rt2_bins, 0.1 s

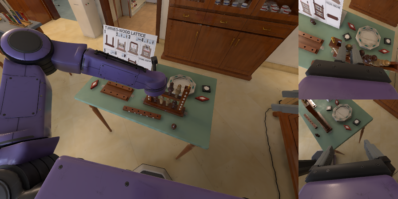R 495 -452 286, 45 54 -71, 76 -65 0, 94. L 557 63 228, 72 4 -69, 5 -100 -1, 19. Base. Camera 120 14 696, 55 11 -83, 20 -98 0

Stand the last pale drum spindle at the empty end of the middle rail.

0 128 128 128 128 128 128 0 128 128 128 128 128 128 255 128 128 128
